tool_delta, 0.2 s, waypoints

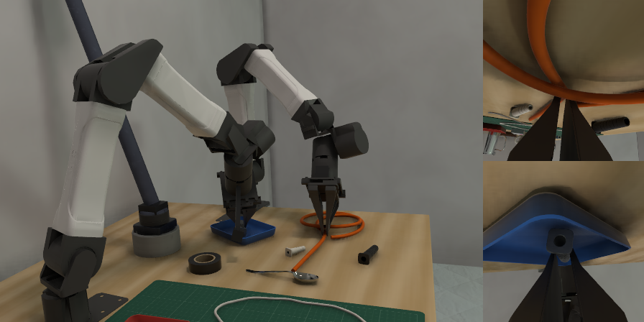R -21 322 967, -5 73 68, -100 2 -9, 14. L 160 338 934, -15 81 -57, 96 -1 -27, 7. Camera 350, -1 18 98, 100 6 0

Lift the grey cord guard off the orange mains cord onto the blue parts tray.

R502500502500500500519 L499502500499499501513
